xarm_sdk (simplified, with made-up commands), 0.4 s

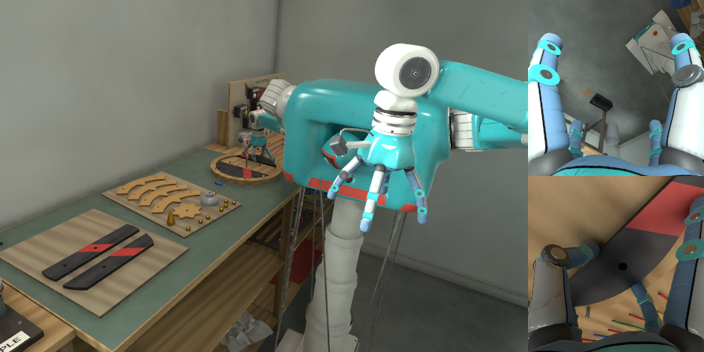R -440 -563 883, -13 0 -99, -99 4 13, 54, tips 0 -32 123, 87 0 116, 0 35 123, -87 0 116. L 484 124 1242, 0 0 -100, 0 -100 0, 126, tips 0 73 123, 73 0 123, 0 -73 123, -73 0 123. Base. Camera 1025 177 1504, -83 -40 -40, -46 89 7
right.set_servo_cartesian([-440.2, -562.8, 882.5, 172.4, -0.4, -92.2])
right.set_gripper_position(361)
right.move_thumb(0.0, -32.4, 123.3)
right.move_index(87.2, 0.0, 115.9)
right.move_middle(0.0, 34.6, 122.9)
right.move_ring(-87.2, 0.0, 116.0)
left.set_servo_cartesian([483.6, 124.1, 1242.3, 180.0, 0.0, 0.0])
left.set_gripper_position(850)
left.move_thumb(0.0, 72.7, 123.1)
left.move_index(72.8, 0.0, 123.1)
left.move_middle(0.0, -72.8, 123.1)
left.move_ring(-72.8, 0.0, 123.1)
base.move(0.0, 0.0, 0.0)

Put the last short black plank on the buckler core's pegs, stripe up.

right.set_servo_cartesian([-440.1, -562.8, 881.9, 172.6, -0.4, -92.2])
right.set_gripper_position(405)
right.move_thumb(0.0, -35.8, 123.3)
right.move_index(87.9, 0.0, 115.8)
right.move_middle(0.0, 38.5, 122.9)
right.move_ring(-83.8, 0.0, 118.2)
left.set_servo_cartesian([483.7, 123.9, 1242.3, 180.0, 0.0, 0.0])
base.move(0.1, 0.0, 0.0)
